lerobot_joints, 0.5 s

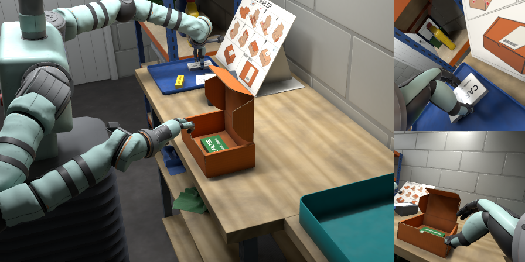R joints -38 54 35 143 105 -31 17, 325 -299 1031, 38 66 -64, 88 -5 47, 50, tips 13 8 105, 18 71 106, 3 71 106. L joints 86 54 -104 50 101 -86 133, 613 480 879, 0 0 -100, -8 -100 0, 49, tips 13 -9 105, 18 -70 105, 4 -71 105. Torso joints 246. Base. Camera 97 -1392 1659, 22 85 -49, 96 -29 -7
{"right_j1.pos": -38.0, "right_j2.pos": 53.9, "right_j3.pos": 35.1, "right_j4.pos": 143.3, "right_j5.pos": 104.8, "right_j6.pos": -31.0, "right_j7.pos": 16.9, "right_grip.pos": 62, "right_thumb_x.pos": 12.5, "right_thumb_y.pos": 8.3, "right_thumb_z.pos": 104.8, "right_index_x.pos": 17.6, "right_index_y.pos": 70.5, "right_index_z.pos": 105.5, "right_middle_x.pos": 3.3, "right_middle_y.pos": 70.6, "right_middle_z.pos": 105.7, "left_j1.pos": 85.7, "left_j2.pos": 53.9, "left_j3.pos": -104.3, "left_j4.pos": 49.6, "left_j5.pos": 100.9, "left_j6.pos": -85.7, "left_j7.pos": 132.9, "left_grip.pos": 61, "left_thumb_x.pos": 12.8, "left_thumb_y.pos": -8.8, "left_thumb_z.pos": 104.7, "left_index_x.pos": 17.7, "left_index_y.pos": -70.1, "left_index_z.pos": 105.3, "left_middle_x.pos": 3.7, "left_middle_y.pos": -70.7, "left_middle_z.pos": 105.0, "t1.pos": 246.1, "forward.pos": 0.0, "left.pos": 0.0, "turn_left.pos": 0.0}

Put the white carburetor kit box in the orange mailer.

{"right_j1.pos": -37.9, "right_j2.pos": 53.8, "right_j3.pos": 34.9, "right_j4.pos": 143.2, "right_j5.pos": 104.8, "right_j6.pos": -31.1, "right_j7.pos": 16.8, "right_grip.pos": 61, "right_thumb_x.pos": 13.0, "right_thumb_y.pos": 8.9, "right_thumb_z.pos": 104.1, "right_index_x.pos": 17.6, "right_index_y.pos": 70.4, "right_index_z.pos": 105.5, "right_middle_x.pos": 3.3, "right_middle_y.pos": 70.5, "right_middle_z.pos": 105.7, "left_j1.pos": 94.1, "left_j2.pos": 59.6, "left_j3.pos": -104.8, "left_j4.pos": 56.0, "left_j5.pos": 105.8, "left_j6.pos": -94.1, "left_j7.pos": 133.8, "left_grip.pos": 45, "left_thumb_x.pos": 13.0, "left_thumb_y.pos": -17.6, "left_thumb_z.pos": 104.2, "left_index_x.pos": 17.0, "left_index_y.pos": -63.7, "left_index_z.pos": 105.0, "left_middle_x.pos": 3.6, "left_middle_y.pos": -67.4, "left_middle_z.pos": 105.2, "t1.pos": 246.7, "forward.pos": 0.0, "left.pos": 0.0, "turn_left.pos": 0.0}
